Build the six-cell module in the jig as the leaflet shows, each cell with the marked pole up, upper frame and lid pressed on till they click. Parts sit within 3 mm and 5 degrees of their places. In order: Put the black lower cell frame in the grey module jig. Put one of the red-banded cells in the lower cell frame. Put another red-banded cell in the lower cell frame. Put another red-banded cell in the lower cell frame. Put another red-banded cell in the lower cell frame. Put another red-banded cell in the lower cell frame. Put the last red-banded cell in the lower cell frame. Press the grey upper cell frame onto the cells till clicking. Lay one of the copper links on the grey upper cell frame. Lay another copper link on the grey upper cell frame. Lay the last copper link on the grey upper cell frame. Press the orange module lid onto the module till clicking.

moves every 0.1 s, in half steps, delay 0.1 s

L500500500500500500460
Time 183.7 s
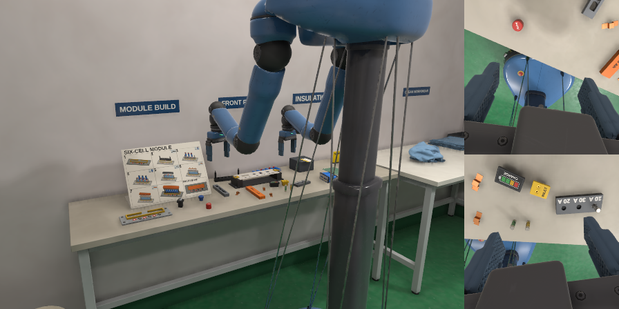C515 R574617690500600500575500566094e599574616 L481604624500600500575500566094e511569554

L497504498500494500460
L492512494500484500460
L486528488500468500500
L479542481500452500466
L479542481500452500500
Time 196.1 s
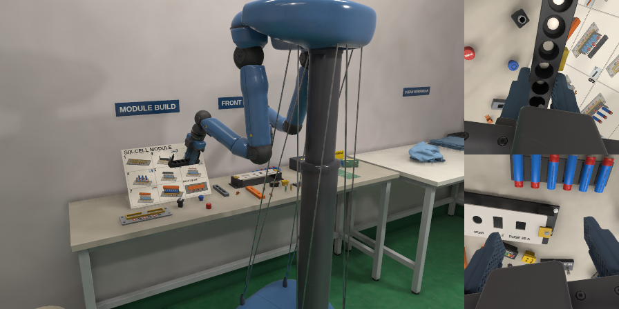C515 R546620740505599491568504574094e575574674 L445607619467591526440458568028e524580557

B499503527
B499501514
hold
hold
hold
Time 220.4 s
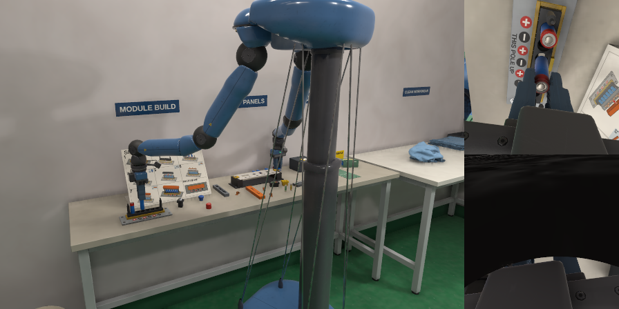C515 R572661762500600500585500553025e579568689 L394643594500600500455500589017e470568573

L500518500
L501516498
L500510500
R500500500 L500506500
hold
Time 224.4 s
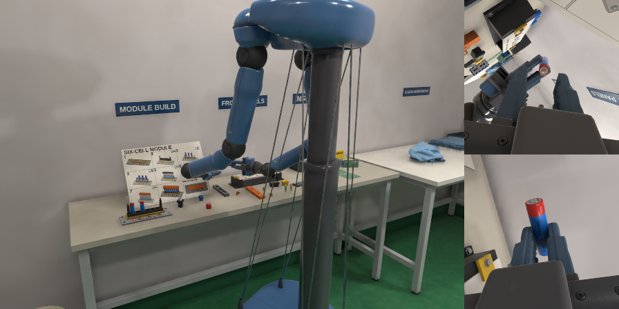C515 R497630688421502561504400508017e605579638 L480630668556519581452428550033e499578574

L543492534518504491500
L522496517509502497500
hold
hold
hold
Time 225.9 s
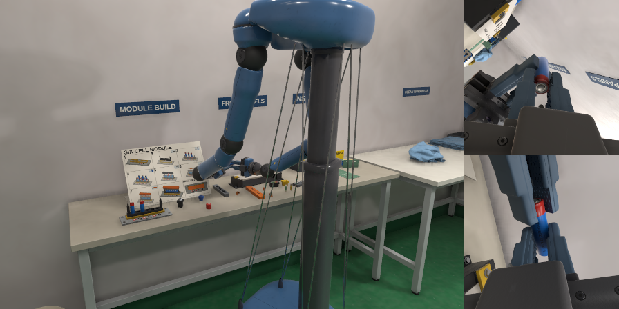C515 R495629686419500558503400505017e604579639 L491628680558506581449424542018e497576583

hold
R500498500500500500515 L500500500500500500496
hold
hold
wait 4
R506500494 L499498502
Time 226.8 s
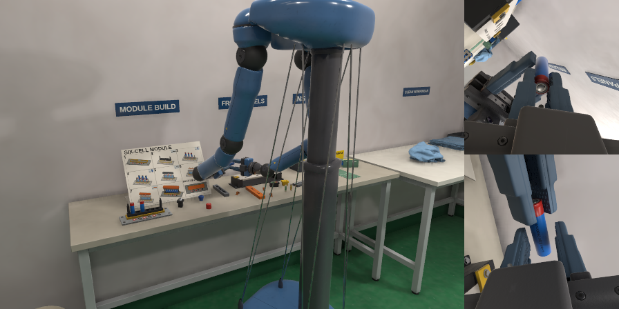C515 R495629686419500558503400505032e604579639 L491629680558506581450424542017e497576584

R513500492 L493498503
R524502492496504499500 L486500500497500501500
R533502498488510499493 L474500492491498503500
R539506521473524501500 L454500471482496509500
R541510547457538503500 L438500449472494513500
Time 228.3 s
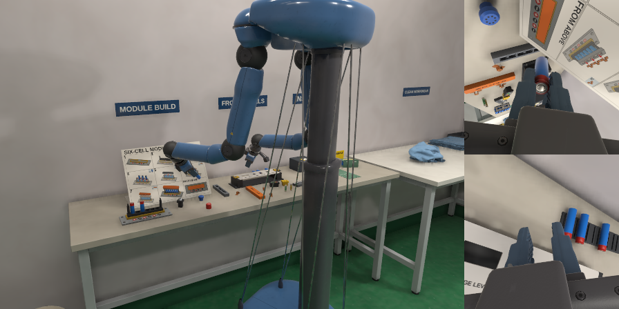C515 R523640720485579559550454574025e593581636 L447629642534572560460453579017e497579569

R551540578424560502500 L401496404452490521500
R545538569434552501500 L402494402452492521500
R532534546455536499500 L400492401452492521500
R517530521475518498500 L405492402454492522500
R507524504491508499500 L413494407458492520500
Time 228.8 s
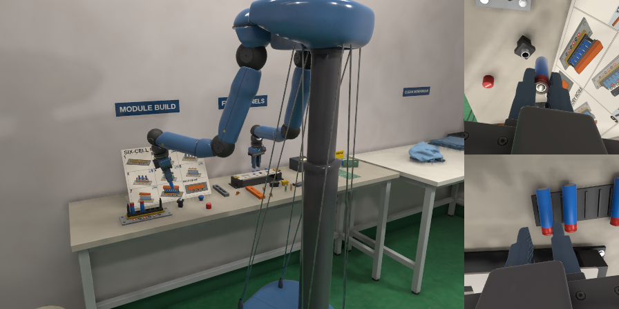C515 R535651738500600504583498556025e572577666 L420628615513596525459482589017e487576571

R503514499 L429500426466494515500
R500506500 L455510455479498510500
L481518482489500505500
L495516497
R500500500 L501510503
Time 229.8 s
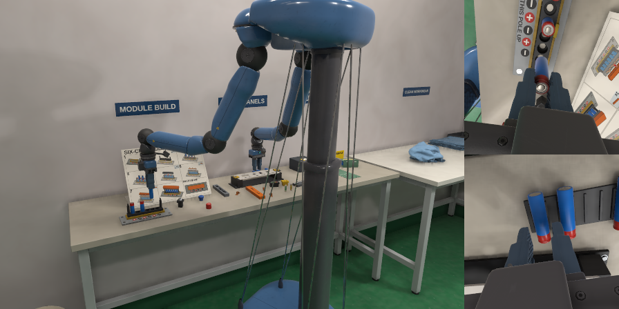C515 R536655739500600501585500553025e571576670 L404631599500600500455501589017e479573573

R500508500 L500514500
R502512501 L500530500
R500518500499500502500 L500544500
R500520500 L500548500502498501500
R500520500 L500546500
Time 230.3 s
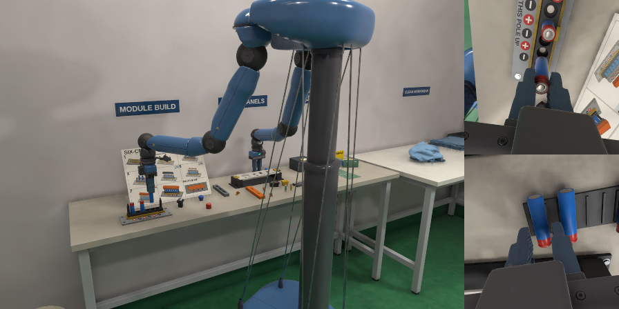C515 R536658739500600500585500553025e570576671 L404637599501600500455501589017e479572573

R501514498 L501536498
R500508500 L500526500
R500504500 L500520500
L500516500
L500512500
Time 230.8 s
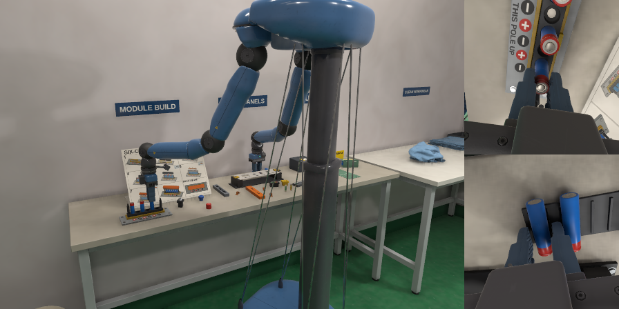C515 R536661739500600500585500553025e570575672 L404647599500600500454500589017e478572573

L500508500
hold
hold
L500500500
hold
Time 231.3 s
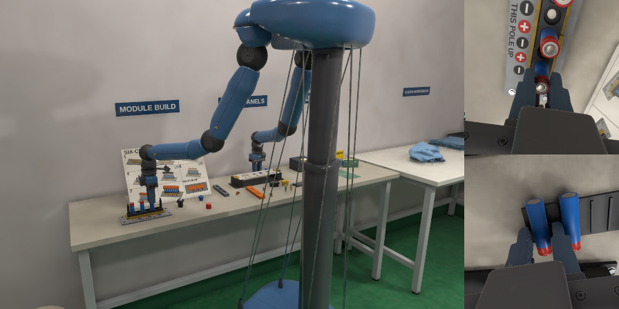C515 R536661739500600500585500553025e570575672 L404648599500600500454500589017e477571573

hold
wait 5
R500500500500500500489 L500500500500500500513
hold
hold
hold
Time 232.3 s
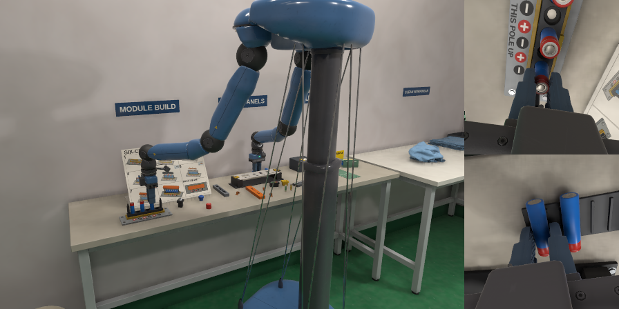C515 R536661739500600500585500553017e570575672 L404648599500600500454500589017e477572573

hold
hold
R500498500500500500496 L500498500
R500492500 L500494500
R501484498 L503488499
R499472497501500498500 L504474501
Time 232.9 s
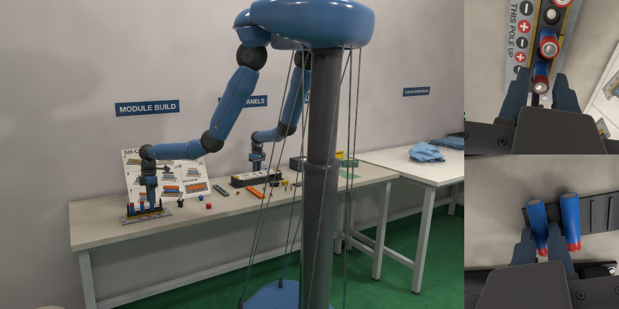C515 R536661739500600500585500553017e570575672 L404648599500600500454500589030e477572573

R494462491506496499500 L509466508504502498503
R483456479515488496500 L528468526517504492500
R471454464525480495500 L551476546529506486500
R455456448535470495500 L574482569542510480500
R443458438542462495500 L590488585553512475500
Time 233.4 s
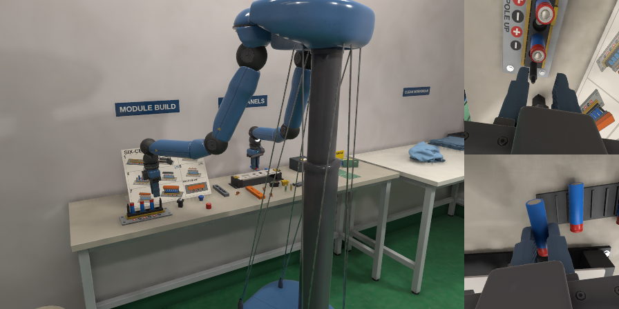C515 R532651735502599511580492560017e573579661 L410641605506599512457492590031e482574572

R435460432547454495500 L598490590557514473500
R429464426549450499500 L600488592557514473500
R421468420553444504500 L600486592558512474500
R415470416554438505500 L600484592560512473500
R413470410553436507500 L599482589558514472500
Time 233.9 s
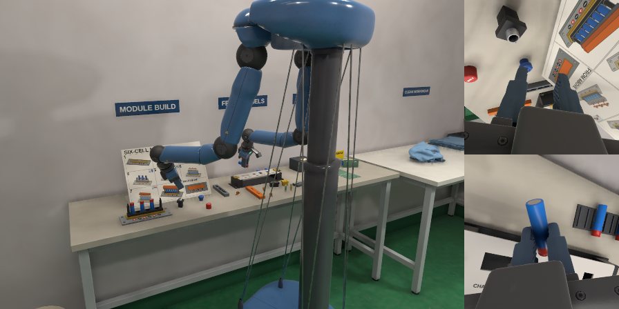C515 R514640716490585552548458577017e586581642 L436637629531577556461457582033e491577569

R410470408553434507500 L596482587557514473500
R411476406553436507500 L592482582556512475500
R417482405550438508500 L582484572550510476500
R423492407546442507500 L559488552536506483500
R427500407544446506500 L535492531522504488500
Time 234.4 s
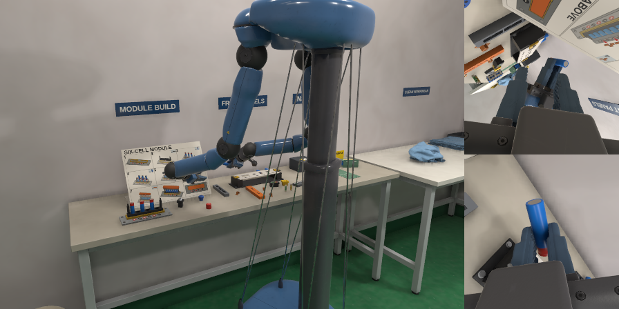C515 R492633693453554570512425566017e597580641 L460633649552536578457432560033e493577572

R435508410542450506500 L517498514511502495500
R447514418533456505500
R462512438522468503500 L500500500
R477508463515480503500
R490506483506490502500
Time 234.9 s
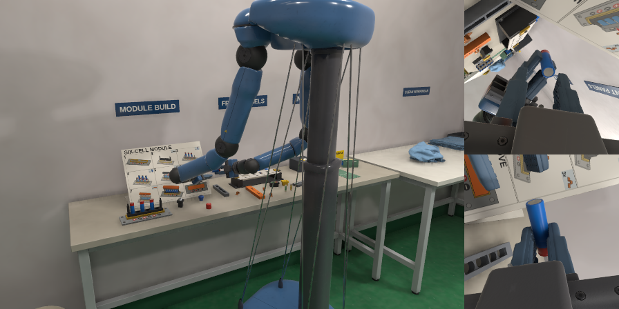C515 R475634670421527556493407535017e592581643 L466632655556521580454428551033e492577574

hold
hold
hold
hold
hold
L506502506
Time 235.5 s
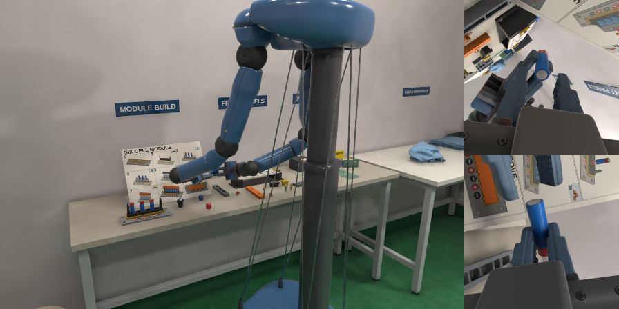C515 R473635667418524552491405530017e591581643 L466632655556521580454428551033e492577574

L510504514
R500498500 L514506522
L515506527
L514506522
R500500500 L508504513500500500481
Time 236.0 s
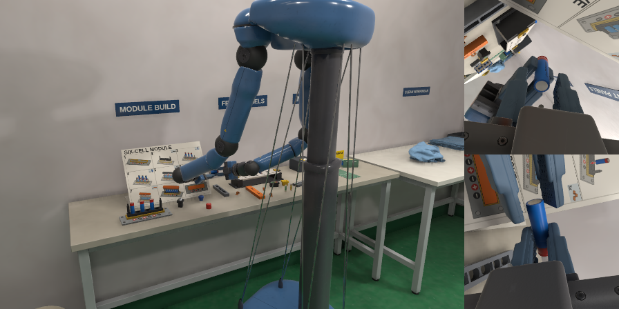C515 R473634667418524552491405530017e591581643 L469633661556521580454428551033e491576576

L504500505
hold
L500500500
R500498500500500500515
hold
L500500500500500500496
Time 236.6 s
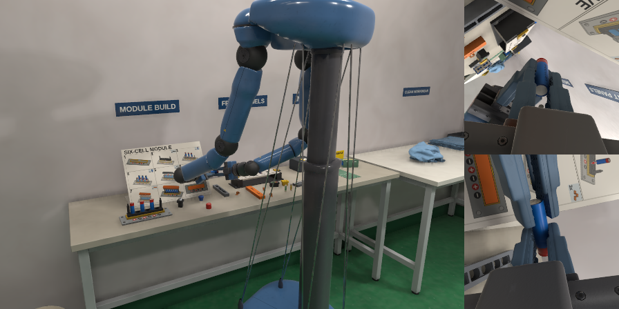C515 R473635667418524552491405530017e590581643 L470633662556520580454428551017e491576577

hold
hold
hold
hold
R507500497 L499500502
R513498495 L493500503
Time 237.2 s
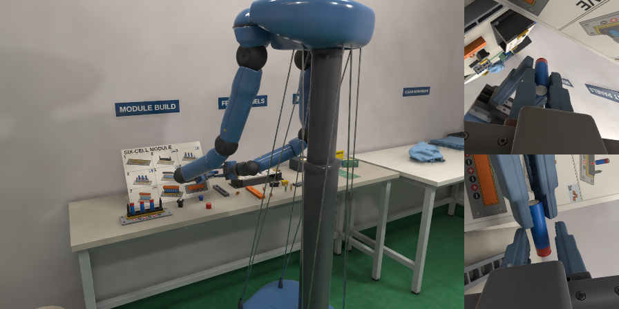C515 R473634667418524552491405530032e591581643 L470633662556520580454428551017e491576577

R522494493500502500500 L487500501497500501500
R533492498496506499493 L479502495494500501500
R546496524485520497500 L458500476486496507500
R558500556475534498500 L438498453474494514500
R568506582466546496500 L422496433464492517500
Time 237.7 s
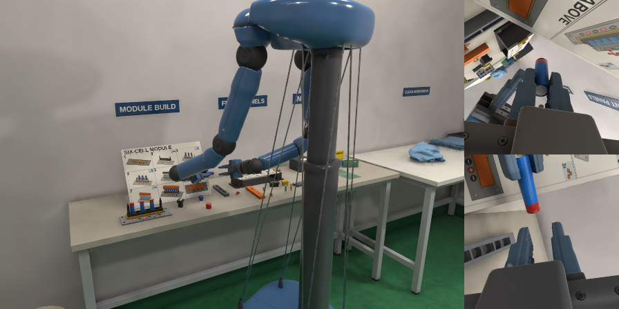C515 R482633670424529558494408538025e597580644 L462634659554529579455430556017e489575577

R574510598461552493500 L411494421459490518500
R576510605457556493500 L407494416456490519500
R579510604457558493500 L406494415455490520500
R577512600457558493500 L405492416457490521500
R575514599456556494500 L406492415457490521500
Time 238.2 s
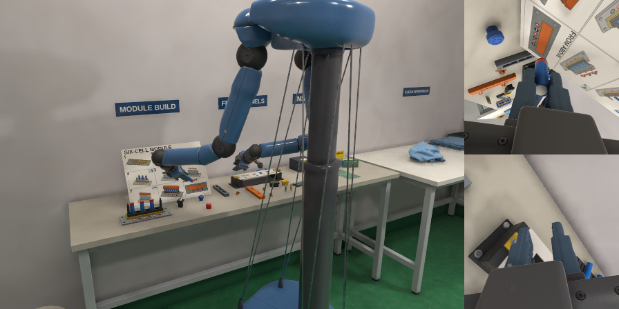C515 R503636696460558571516429568025e602579640 L438632637538566565460449576017e489576571

R577518598455554496500 L404490413455490520500
R577520593452554496500 L405490412455492520500
R575522592450554500500 L403488411455492520500
R574526591447552500500 L403488411455490520500
R573528588447550500500 L405488412455490520500
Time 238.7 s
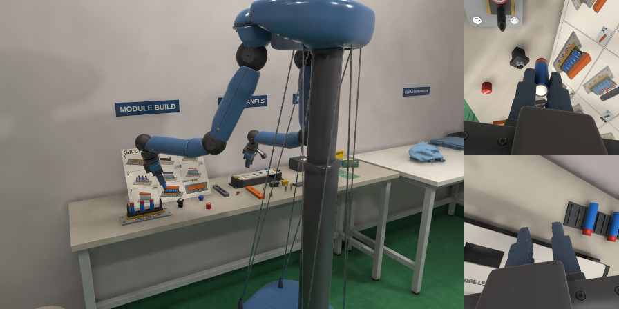C515 R524642721492587548553463576025e589581639 L412629613518592534460475588017e479573570

R573528585447550503500 L407486413457490521500
R569530580449548504500 L419490424462492518500
R559528569454542503500 L438496439469494513500
R542528545470528501500 L463508463482496509500
R521528522486514500500 L484516484491498506500
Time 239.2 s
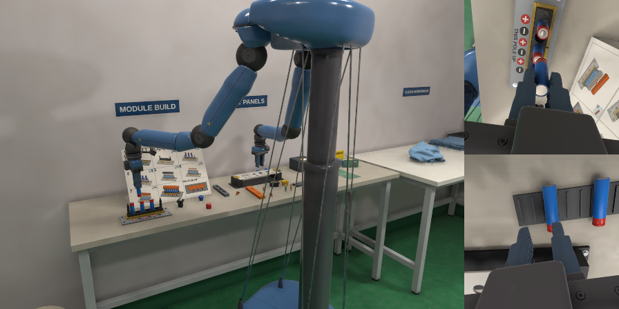C515 R541650742500600504582498557025e574578665 L390628593502600502455498589017e468567572

R510522507496506499500 L496514495496500502500
R502514501 L499508497
R500508500500500500500 L500504500
R500502500 L500502500
hold
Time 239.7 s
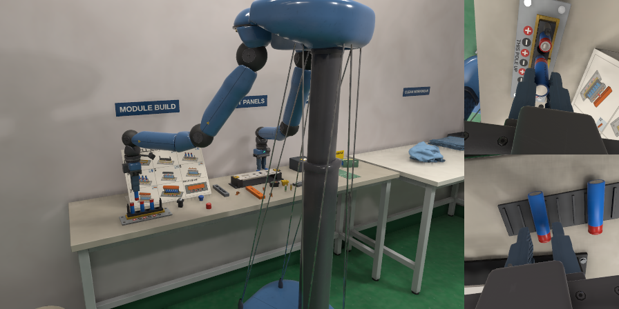C515 R543655743500600500585500553025e572576672 L389631591500600500455500589017e467566572

hold
R500502500 L502506501499500502500
R500506500 L502516501498500503500
R500512500 L502532501498500503500
R500518500 L502544501
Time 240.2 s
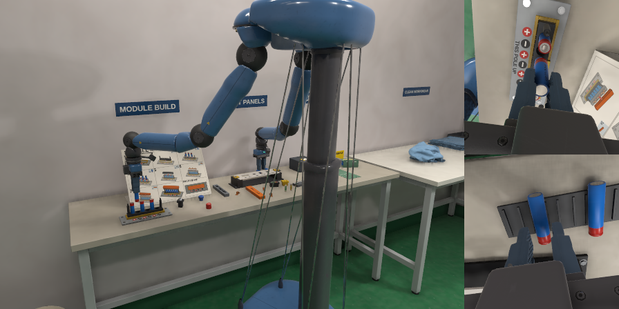C515 R543656743500600500585500553025e572575672 L389633592499600499455500589017e467566572

R500520500 L500548500
R500518500 L500544500
R500514500 L500534500
R500510500 L501526498
L500520500
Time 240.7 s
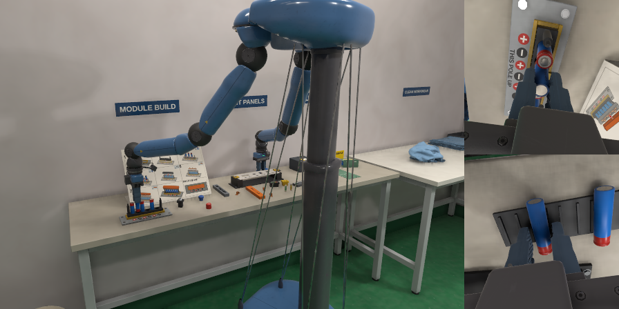C515 R543661744500600500585500553025e572575674 L389645592498600499455501589017e465565573

L500516500
L500512500
L500508500
hold
hold
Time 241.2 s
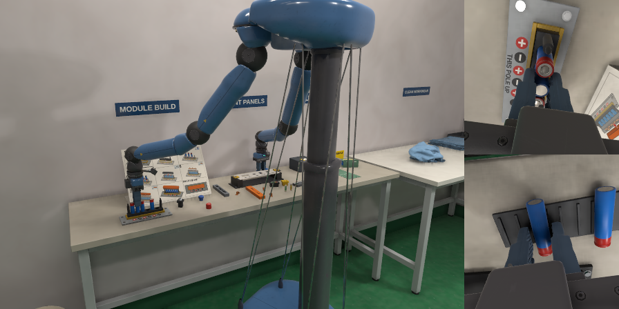C515 R543661743500600500585500553025e571575674 L389649592498600499455500589017e463563574

L503500499
hold
R501500498500500500489 L500500500500500500513
hold
hold
hold
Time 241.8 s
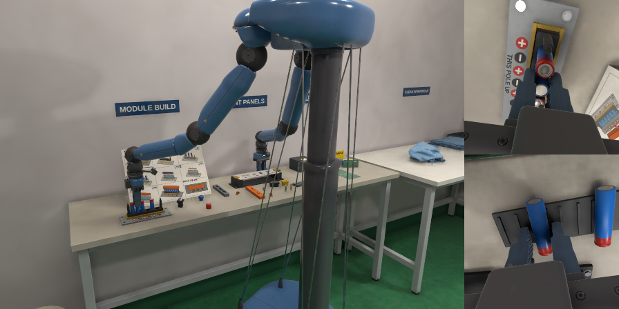C515 R543661743500600500585500553025e572575674 L389649592498600499455500589017e463563574

hold
hold
R500498500500500500496
R500492500 L501494498
R500486500 L503486499
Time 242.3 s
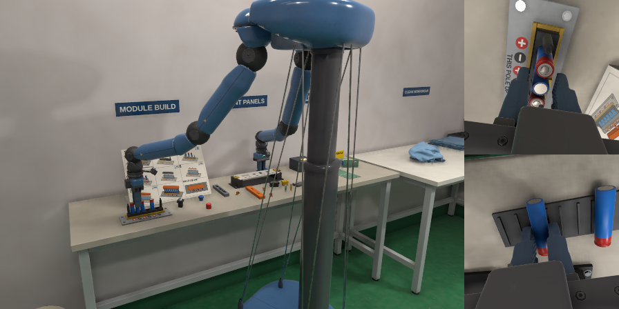C515 R543661743500600500585500553017e572575674 L389649592498600499455500589030e463563574

R499474497503500499500 L503474502
R496462495506498499500 L507464507503502499503
R485456483513492495500 L524466521512504496500
R472456469524484490500 L546476539523506491500
R458458455536476486500 L568486560532508488500
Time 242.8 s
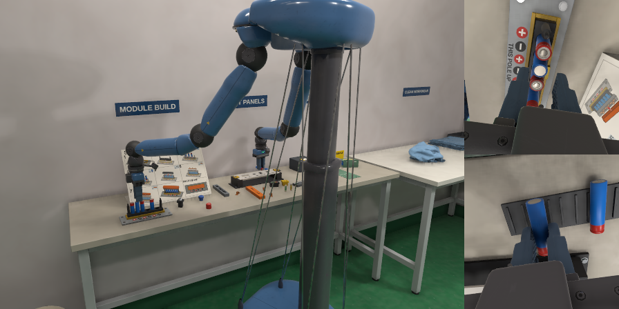C515 R541653742502600505583496555017e573577668 L392642594499600502456497590033e468567572

R449460444546470485500 L586494577542512485500
R440464435552462487500 L597496585547514484500
R432470430556454492500 L599494586547512484500
R423478424559446499500 L599494589547512484500
R417484420559440501500 L599492589548514482500
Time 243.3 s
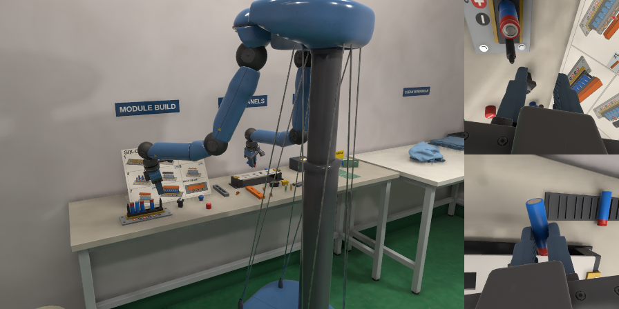C515 R528644728507590543564463567017e582581645 L412640612513593534463473589033e482574570

R413486415561436503500 L599490586548514482500
R411486411561434503500 L597492585547512484500
R408486407559434501500 L597492585547512484500
R411488403557434502500 L598490583548514482500
R415490404553434504500 L597488582548514482500
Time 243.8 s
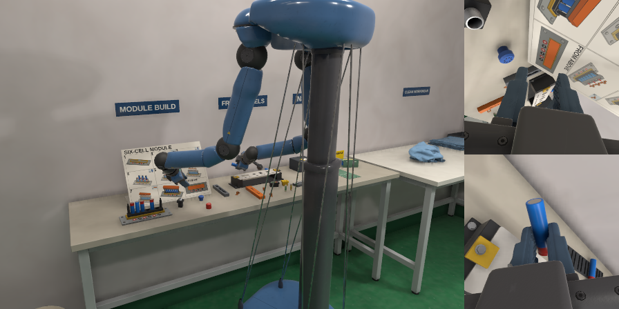C515 R503638703465548580523421557017e596580640 L442637638533564570466439572033e494578568

R420492407547436503500 L598488580548512482500
R426492414540438501500 L594488575546512483500
R434494422535444502500 L584490569542510485500
R455500441523458501500 L560492550531508490500
R472502462514474500500 L538496530519504493500
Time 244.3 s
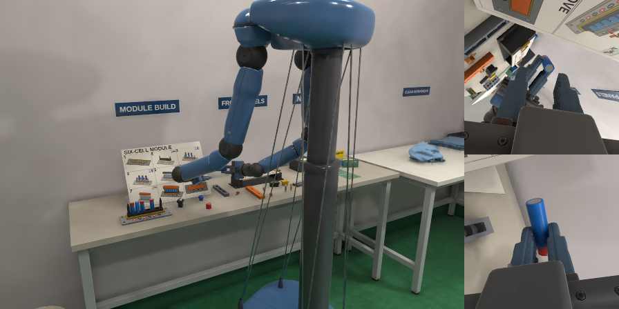C515 R482635679422515561501403525017e594581643 L467634658550524583462419546033e495578573

R485502483507486500500 L519498515509502497500
hold
hold
hold
L503500507
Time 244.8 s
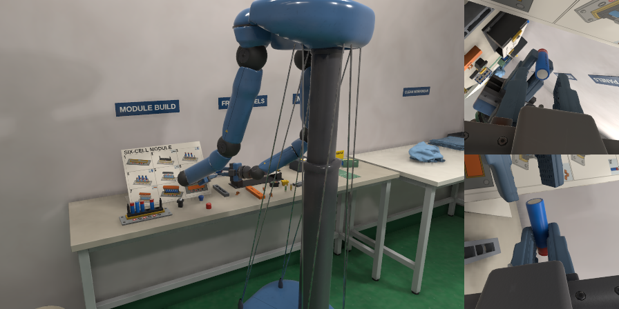C515 R478636674415511551498402519017e593581643 L472633662552514584461417539033e494577576

L507502514
L512504522
L513504523
L511502519
L507502512499500502481
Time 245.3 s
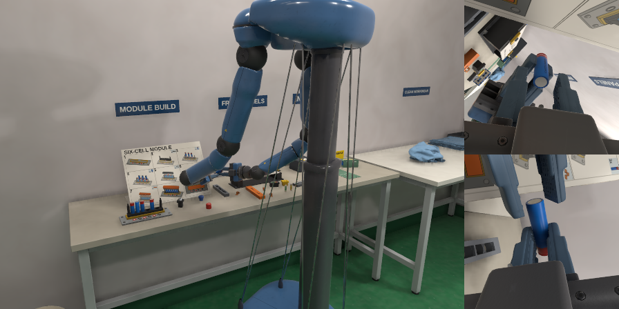C515 R479636674415512551498402519017e593581643 L474634666552514584460417539033e493576578

hold
L502500501
hold
hold
hold
